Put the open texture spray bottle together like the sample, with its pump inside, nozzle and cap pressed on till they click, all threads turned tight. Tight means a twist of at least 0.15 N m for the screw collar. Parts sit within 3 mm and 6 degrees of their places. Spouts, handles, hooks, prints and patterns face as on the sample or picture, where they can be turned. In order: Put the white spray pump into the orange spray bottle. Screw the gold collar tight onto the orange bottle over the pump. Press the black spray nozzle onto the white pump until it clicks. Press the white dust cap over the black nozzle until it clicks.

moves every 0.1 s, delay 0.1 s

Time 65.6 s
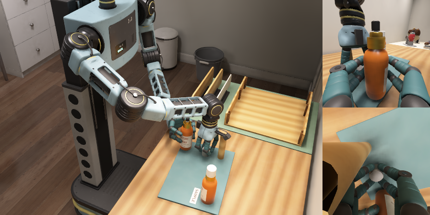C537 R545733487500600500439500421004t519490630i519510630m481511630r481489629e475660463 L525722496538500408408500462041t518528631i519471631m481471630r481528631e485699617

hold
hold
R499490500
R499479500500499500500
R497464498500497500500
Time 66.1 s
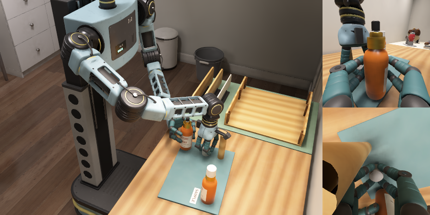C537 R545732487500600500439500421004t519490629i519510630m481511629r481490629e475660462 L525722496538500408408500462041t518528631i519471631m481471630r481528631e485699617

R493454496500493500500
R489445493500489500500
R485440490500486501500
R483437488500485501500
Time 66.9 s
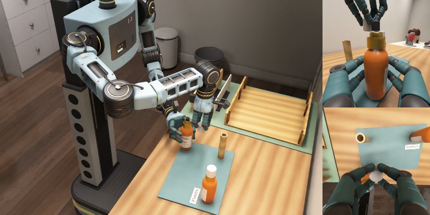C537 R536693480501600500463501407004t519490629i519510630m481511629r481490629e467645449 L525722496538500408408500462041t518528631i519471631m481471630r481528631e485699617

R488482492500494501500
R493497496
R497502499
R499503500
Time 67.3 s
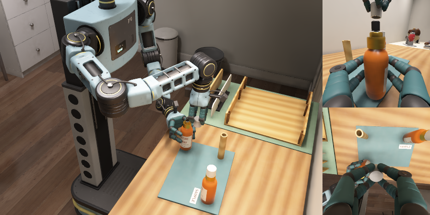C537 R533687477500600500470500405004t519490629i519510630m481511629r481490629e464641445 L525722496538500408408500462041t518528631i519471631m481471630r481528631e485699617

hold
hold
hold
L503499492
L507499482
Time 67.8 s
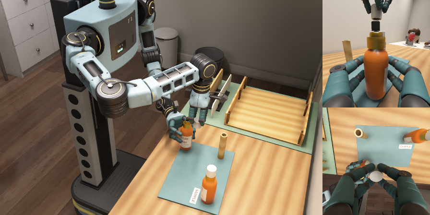C537 R533688477500600500470500405004t519490629i519510630m481511629r481490629e464642445 L525722496538500408408500462041t518528631i519471631m481471630r481528631e485699617

L512499472
L513499467
L514499466
L512500468
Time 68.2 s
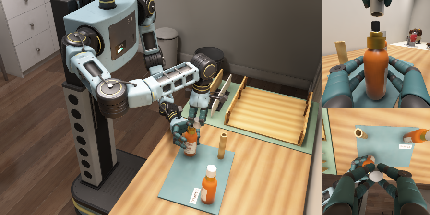C537 R533688477500600500470500405004t519490629i519510630m481511629r481490629e464642445 L529722485538500408408500462041t518528631i519471631m481471630r481528631e488699608

L509503477
R499500502 L505506486
R499506502 L502505495
R499512502
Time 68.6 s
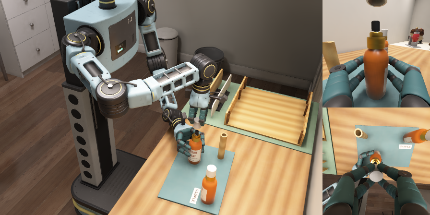C537 R533688477500600500470500405004t519490629i519510630m481511629r481490629e464642445 L532724477538500408408500462041t518528631i519471631m481471630r481528631e493697598

R499516501
R499516501
R500512501
R500508501
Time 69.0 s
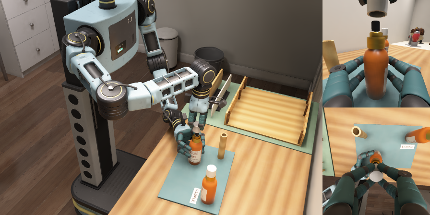C537 R533694477500600500470500405004t519490629i519510630m481511629r481490629e463644445 L533724477538500408408500462041t518528631i519471631m481471630r481528631e493697597

R499504501t499503499m500492496
R499502501
hold
hold
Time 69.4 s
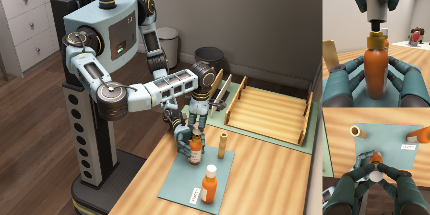C537 R533695477500600500470500405004t519490630i519510630m481510629r481490629e463644445 L533724477538500408408500462041t518528631i519471631m481471630r481528631e493697597

Rt500503499i500493497m500494498r500506498
Rt500502500i500495498m500496499r500504499
Rt500502499
R499500501t500504498i500493497m500494497r500507497
R499504502t500505498i500491496m500492496r500510496
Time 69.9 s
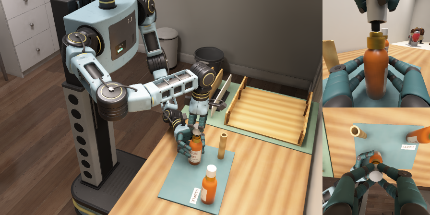C537 R533695477500600500470500405005t519489630i519510630m481511629r481489630e463644445 L533724477538500408408500462041t518528631i519471631m481471630r481528631e493697597

R500509503t500505498m500491496
R500513502t499505498i500490495r500511496
R500515501
R499516501
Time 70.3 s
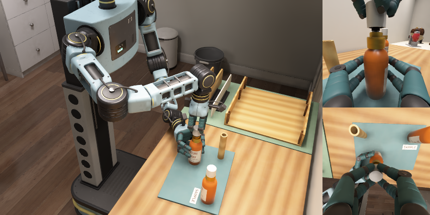C537 R533698478500600500470500405004t519490630i519509630m481510629r481489630e463646446 L533724477538500408408500462041t518528631i519471631m481471630r481528631e493697597

R499515501
R499515501t500505498
R499518501t500506498i500489495m500489495r500511495
R500517501t500507497i500488495m500489495r500513494 L500499500
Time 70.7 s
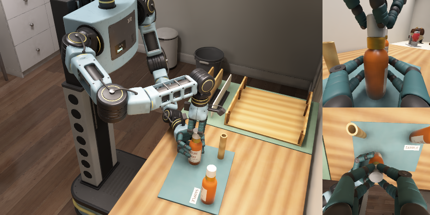C537 R533702478500600500470500405002t519490629i519508629m481510629r481490629e463647446 L532724477538500408408500462041t518528631i519471631m481471630r481528631e493697597

R500513500t500507497i500488495m500488495r500514494
R500505500t499507497i500487495r500514494
R500499500
R500498500
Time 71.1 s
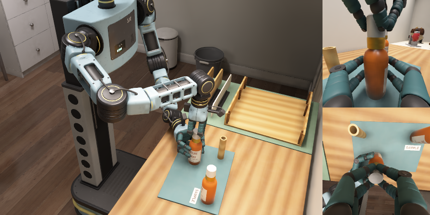C537 R533703478500600500470500405000t519492628i519507628m481509628r481491629e463648446 L532725478538500408408500462041t518528631i519471631m481471630r481528631e494697597

R499498501
hold
hold
hold
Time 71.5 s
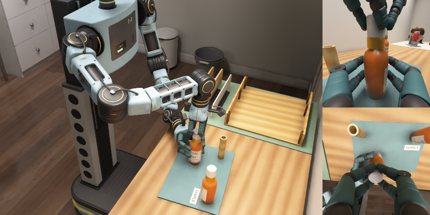C537 R533702477500600500470500405000t519492629i519507628m481509628r481490629e463647446 L533725477538500408408500462041t518528631i519471631m481471630r481528631e493697597

Ri500488494
Rt499501499i500495497m500495497r500508496
Rt499490501i500508501m500507501r500495500
Rt499483503i500518503m500516503r500485502
Rt499483502i500519503m500517503r500484502
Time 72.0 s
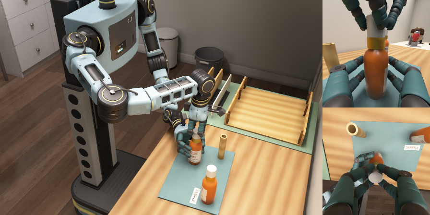C537 R533702478500600500470500405007t519487629i519510629m481511629r481488629e463647446 L533724477538500408408500462041t518528631i519471631m481471630r481528631e493697597

Rt500489501i500517502m500514502r500486502
Rt500496500i500507501m500506501r500494501
Ri500502500m500502500r500498500
Ri500499500
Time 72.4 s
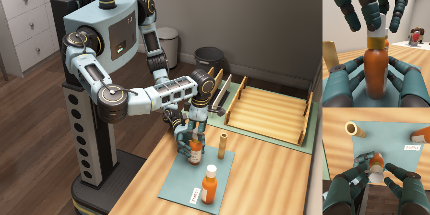C537 R533702478500600500470500405037t518473631i519527631m481526631r481474631e463647446 L533724477538500408408500462041t518528631i519471631m481471630r481528631e493697597

hold
R500498501
R500495501
R499492501
R499493501
hold
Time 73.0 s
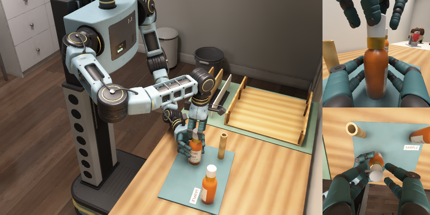C537 R533701478500600500470500405037t518473631i519526631m481526631r481474631e463647446 L533724477538500408408500462041t518528631i519471631m481471630r481528631e493697597

hold
hold
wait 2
R499490501 Lt500488497i500519495m500518495r500481495
R497480502 Lt500501500i500499500m500501500r500501500
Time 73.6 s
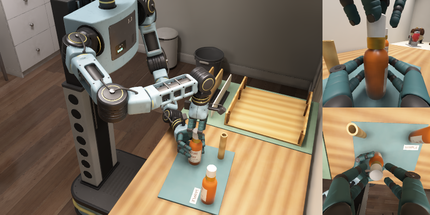C537 R533700477500600500470500405037t518473631i519526631m481526631r481474631e463646446 L533724477538500408408500462041t518528631i519471631m481471630r481528631e493697597

R488472504 L499499502t500502500i500498500m500498500r500502500
R479470506 L498499503t500504500i500496500m500496500r500504500
R474474507 L496499510t500510500i500490500m500490500r500510500
R475481506 L492499518t500520500i500481500m500480500r500520500
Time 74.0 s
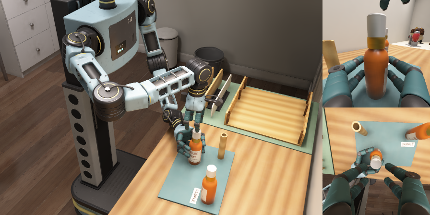C537 R528691479500600500470500405037t518473631i519526631m481526631r481474631e461644444 L532724478538500408408500462048t518532631i519467631m481467631r481532631e493697598

R483490505 L488500529t500516500i500485500m500485500r500516500
L485499536t500509500i500491500m500491500r500510500
L485499538m500498500
L487499533
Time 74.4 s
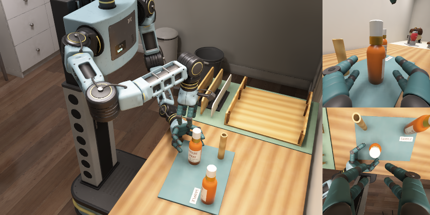C537 R523688480500600500470500405037t518473631i519526631m481526631r481474631e457642442 L528724488538501408408500462080t518549631i519452631m481452631r481548631e489699607

L492499521
L496499510
hold
L499500501
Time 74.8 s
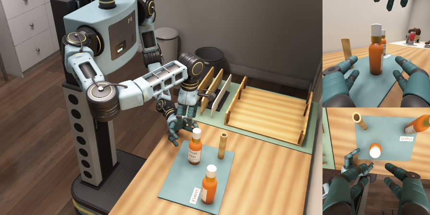C537 R523688480500600500470500405037t518473631i519526631m481526631r481474631e457642442 L525724495538500408408500462081t518549631i519452631m481452631r481548631e486699615

hold
R499499501
hold
hold
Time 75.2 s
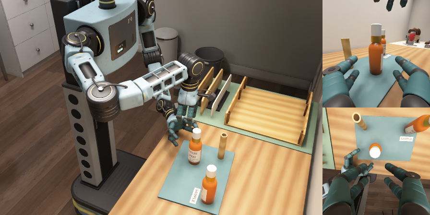C537 R523688480500600500470500405037t518473631i519526631m481526631r481474631e457642442 L525724495538500408408500462081t518549631i519452631m481452631r481548631e486699616

hold
hold
hold
hold
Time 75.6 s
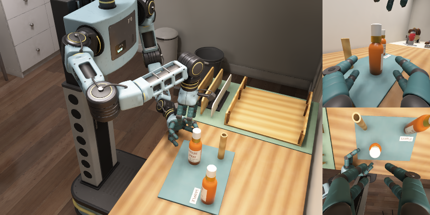C537 R523688480500600500470500405037t518473631i519526631m481526631r481474631e457642442 L525724495538500408408500462081t518549631i519452631m481452631r481548631e486699616

done
